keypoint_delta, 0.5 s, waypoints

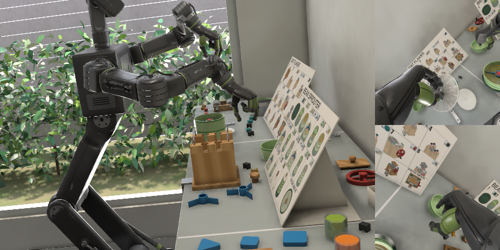R 157 446 1679, -1 100 1, 99 1 -17, 24, tips 15 19 124, 15 74 126, 6 43 74, -10 40 66, -21 39 60. L 67 261 1976, -1 100 1, -97 -1 23, 11, tips 15 -32 124, 24 -58 125, 6 -58 125, -10 -43 56, -22 -41 51. Base. Camera 583, -3 26 97, 99 13 0

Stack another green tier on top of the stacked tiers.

R586550437507499502497499499t500500500i500500500m500500500r500500500l501500499 L500500500510499497490499502t502492498i499505498m500504498r500501500l501500500 B500500500
